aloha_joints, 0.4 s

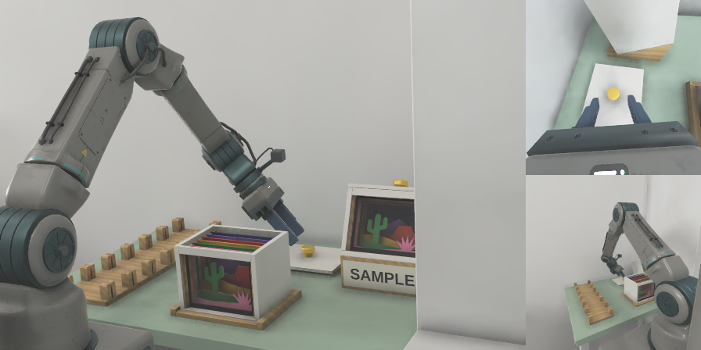R joints -1 42 -4 96 -53 45 115, 637 -146 921, 15 -60 -79, -97 -24 0, 52. Torso joints 521. Base. Camera -742 -831 1420, 85 46 -23, 46 -88 -7
[-0.023, 0.728, -0.066, 1.676, -0.920, 0.780, 1.999, 0.47, 0.521, 0.000, 0.000, 0.000]

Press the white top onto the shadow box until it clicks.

[-0.003, 0.796, -0.102, 1.654, -0.955, 0.714, 2.023, 0.38, 0.521, 0.000, 0.000, 0.000]
